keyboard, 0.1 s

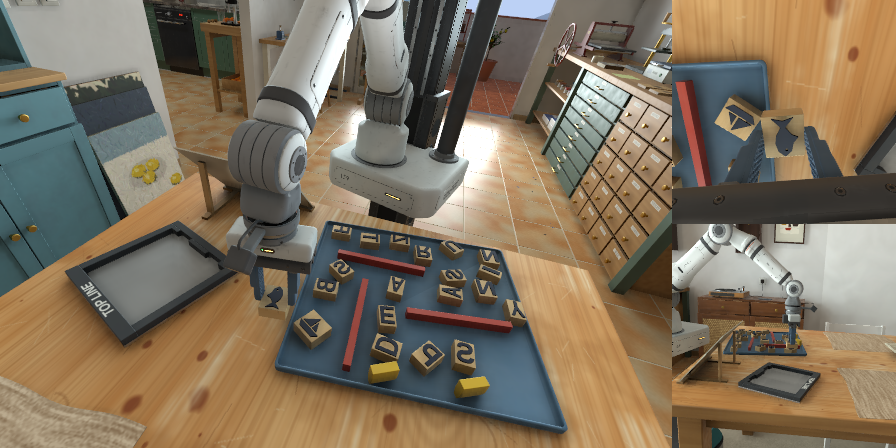R -62 378 327, 0 100 0, -99 0 14, 41. Base. Camera 460, 5 59 80, 100 -8 0

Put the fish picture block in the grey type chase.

> a27 w7 q5 x10
